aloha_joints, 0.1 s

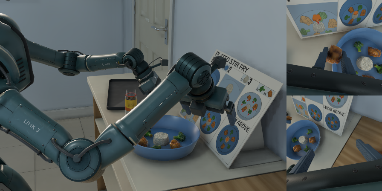R joints 54 40 -17 83 -112 91 -24, 604 -301 220, 47 44 -76, 67 -74 -1, 110. L joints 59 24 -57 85 -135 71 25, 621 76 96, 53 -25 -81, -42 -91 1, 33. Torso joints 386. Base. Camera 193 -1068 611, 27 89 -37, 96 -28 1
[1.026, 0.413, -0.997, 1.480, -2.361, 1.240, 0.432, 0.30, 0.936, 0.692, -0.305, 1.440, -1.948, 1.581, -0.427, 1.00, 0.386, 0.000, 0.000, 0.000]

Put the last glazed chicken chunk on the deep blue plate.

[1.015, 0.350, -1.036, 1.480, -2.366, 1.217, 0.403, 0.25, 0.936, 0.692, -0.304, 1.440, -1.948, 1.580, -0.427, 1.00, 0.386, 0.000, 0.000, 0.000]
